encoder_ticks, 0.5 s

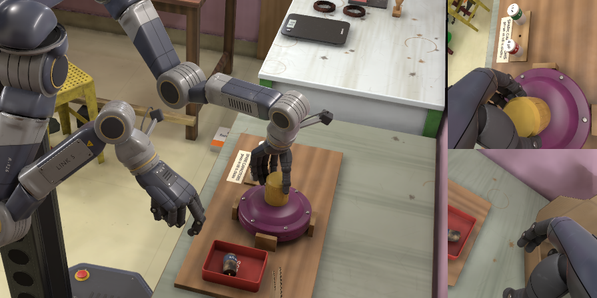R joints 95 32 -90 136 21 -96 29, 367 -276 247, 0 0 -100, 97 -23 0, 60, tips 15 9 124, 23 84 126, 6 84 125, -10 40 66, -21 39 59. L joints -27 52 1 46 -11 -112 146, 540 14 138, 18 -29 -94, 50 -80 34, 56, tips 16 -13 124, 21 -84 126, 4 -84 125, -13 -81 122, -28 -83 109. Torso joints 675. Base. Camera 599 -1160 1123, -13 78 -61, 98 19 4
3131,2413,1023,3597,2282,955,2375,60,15,9,124,23,84,126,6,84,125,-10,40,66,-21,39,59,1738,2638,2061,2567,1928,779,3711,56,16,-13,124,21,-84,126,4,-84,125,-13,-81,122,-28,-83,109,675,0,0,2048

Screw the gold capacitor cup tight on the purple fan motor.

3129,2413,1022,3597,2280,955,2376,60,15,9,124,23,84,126,6,84,125,-10,40,66,-21,39,58,1825,2556,1879,2718,1972,874,3095,40,17,-48,115,20,-62,122,4,-73,123,-13,-78,122,-28,-80,109,675,0,0,2048
